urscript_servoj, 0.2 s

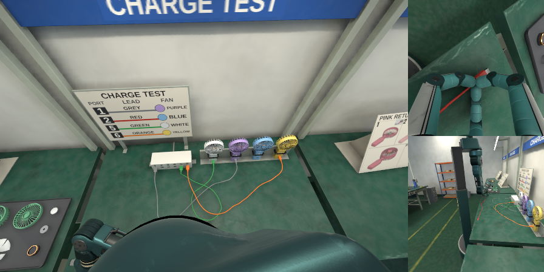R joints -44 5 103 36 -108 42, 300 331 5, 24 47 -85, 96 -1 27, 4, tips 0 -10 138, 8 4 137, -10 6 138. Torso joints 676. Base. Head -28 52. Camera 96 -37 764, 55 -29 -78, -47 -88 0
servoj([-0.7633, 0.0799, 1.8033, 0.6346, -1.8867, 0.7416])
rq_move(249)
set_thumb([0.000, -0.010, 0.138])
set_index([0.008, 0.004, 0.137])
set_middle([-0.010, 0.006, 0.138])
set_torso([0.676])
set_base([0.000, 0.000, 0.0000])
set_head([-0.4940, 0.9020])

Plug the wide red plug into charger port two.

servoj([-0.7621, 0.0788, 1.7952, 0.6392, -1.8795, 0.7383])
rq_move(255)
set_thumb([0.000, -0.004, 0.131])
set_index([-0.001, 0.000, 0.129])
set_middle([-0.001, 0.000, 0.129])
set_base([0.000, 0.000, 0.0006])
set_head([-0.4921, 0.9020])
